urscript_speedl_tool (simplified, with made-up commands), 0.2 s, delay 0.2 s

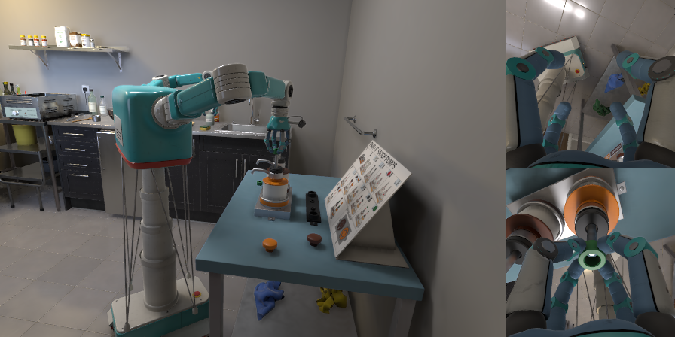R 100 252 1066, 0 100 0, -96 0 -27, 22, tips 0 -16 123, 18 0 123, 0 19 123, -17 0 122. L -259 218 1815, 0 100 0, 50 0 86, 70, tips 0 42 123, 41 0 123, 0 -41 123, -42 0 123. Base. Camera 500, 1 29 96, 100 -4 0

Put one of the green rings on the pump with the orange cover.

right: speedl(in_tool([-0.002, -0.002, 0.092, 0.00, 0.00, 0.00]), a=5)
right: rq_move(242)
right: set_thumb([0.000, 0.000, 0.000])
right: set_index([0.000, 0.000, 0.000])
right: set_middle([0.000, 0.000, 0.000])
right: set_ring([0.000, 0.000, 0.000])
left: speedl(in_tool([0.000, 0.000, 0.000, 0.00, 0.00, 0.00]), a=5)
left: rq_move(114)
left: set_thumb([0.000, 0.000, 0.000])
left: set_index([0.000, 0.000, 0.000])
left: set_middle([0.000, 0.000, 0.000])
left: set_ring([0.000, 0.000, 0.000])
set_base([0.000, 0.000, 0.00])
